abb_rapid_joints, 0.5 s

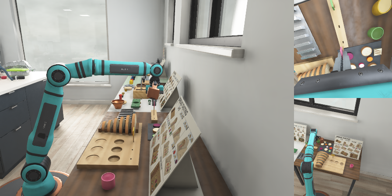R joints 5 14 80 0 87 107, 798 -66 131, 0 0 -100, 93 -37 0, 3. Base. Camera 318 -1196 520, 34 90 -27, 94 -35 1
MoveAbsJ [5.2,13.9,79.6,0.1,86.5,106.6], vmax, fine, tool0;
g_MoveTo 3.3;
Set_base [0.0,0.0,0.0];

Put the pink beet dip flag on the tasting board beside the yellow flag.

MoveAbsJ [13.1,8.6,86.4,0.1,84.9,98.7], vmax, fine, tool0;
g_MoveTo 0.3;
